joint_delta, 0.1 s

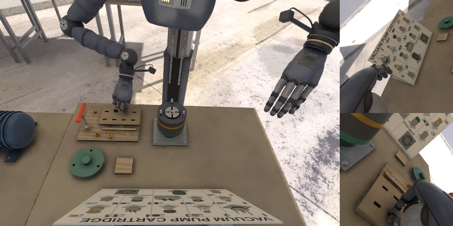R joints 19 45 -75 124 -12 -75 64, 365 -137 877, 11 -16 -98, 96 26 7, 0, tips 15 37 124, 16 53 125, 6 43 72, -10 40 63, -21 39 58. L joints 63 98 -64 125 90 -50 4, 420 370 1150, 1 0 -100, -91 42 0, 96, tips 15 26 114, 21 -121 115, 4 -121 116, -12 -122 112, -28 -117 93. Torso joints 837. Base. Camera 864 145 1490, -65 -11 -75, -23 97 6

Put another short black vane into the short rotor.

R509514506526517500485500t501505499i501493498m500500498r500500498l501500499 L500501500501500500500500t500501500i500500500m500500500l500499499 B500500500
